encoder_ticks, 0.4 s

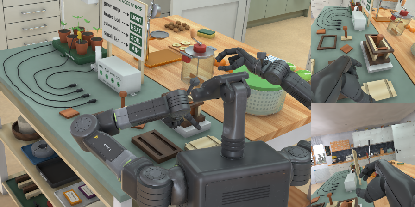R joints 100 67 -60 112 70 -35 76, 567 -193 271, 44 78 -45, 85 -19 50, 26, tips 15 26 124, 24 67 125, 7 67 125, -10 41 66, -21 39 59. L joints 101 26 -63 129 64 -101 134, 425 -17 113, 13 -63 -77, -91 -39 17, 65, tips 15 8 124, 15 -101 125, 7 -44 75, -10 -40 66, -21 -39 60. Torso joints 175. Base. Camera -887 557 947, 83 -29 -47, -30 -95 5
3181,2810,1369,3326,2850,1644,2910,26,15,26,124,24,67,125,7,67,125,-10,41,66,-21,39,59,3197,2344,1333,3521,2772,904,3572,65,15,8,124,15,-101,125,7,-44,75,-10,-40,66,-21,-39,60,175,0,0,2048

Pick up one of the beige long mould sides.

3189,2803,1346,3254,3164,1507,2837,26,15,26,125,23,67,125,7,67,125,-10,41,66,-21,39,59,3212,2264,1260,3500,2712,886,3553,65,15,8,124,15,-100,125,7,-44,75,-10,-40,65,-21,-39,60,175,0,0,2048
